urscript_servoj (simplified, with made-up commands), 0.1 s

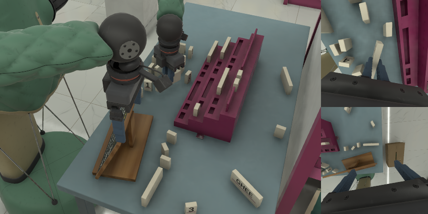R joints -15 126 31 112 -54 87 -144, 619 -407 306, 0 0 -100, 0 -100 0, 110. L joints 122 31 -119 121 -72 67 133, 613 37 54, 0 0 -100, 80 -60 0, 13. Torso joints 498. Base. Camera 813 -919 877, -16 69 -70, 97 24 0
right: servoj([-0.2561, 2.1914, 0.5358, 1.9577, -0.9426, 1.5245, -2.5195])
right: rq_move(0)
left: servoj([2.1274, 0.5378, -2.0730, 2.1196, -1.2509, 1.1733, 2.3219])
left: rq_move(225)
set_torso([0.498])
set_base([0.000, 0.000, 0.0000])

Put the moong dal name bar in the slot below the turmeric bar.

right: servoj([-0.2573, 2.1913, 0.5354, 1.9576, -0.9433, 1.5235, -2.5199])
left: servoj([2.1523, 0.5255, -2.0543, 2.0340, -1.1826, 1.2186, 2.3422])
left: rq_move(255)
set_base([0.000, 0.000, -0.0002])
